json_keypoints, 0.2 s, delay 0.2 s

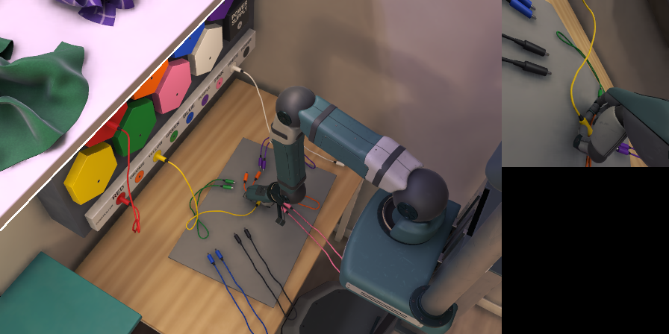R 488 -74 5, 4 -25 -97, 99 14 1, 2, tips 18 33 106, 18 58 107, 7 44 68. Base. Camera 95 681 1493, 27 -48 -83, -86 -51 1
{"arm": {"points": [482.5, -44.2, 121.5, 476.5, -75.4, 5.3, 498.8, -72.2, 5.4], "thumb": [17.9, 33.4, 106.2], "index": [18.3, 58.2, 107.5], "middle": [6.5, 43.6, 68.4]}, "base": [0.0, 0.0, 0.000]}

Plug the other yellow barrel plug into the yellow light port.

{"arm": {"points": [461.4, -19.7, 109.9, 481.1, -80.2, 7.7, 499.0, -71.1, 7.7], "thumb": [17.8, 35.5, 105.1], "index": [18.3, 57.3, 106.6], "middle": [6.5, 43.6, 68.5]}, "base": [0.1, 0.0, 0.000]}
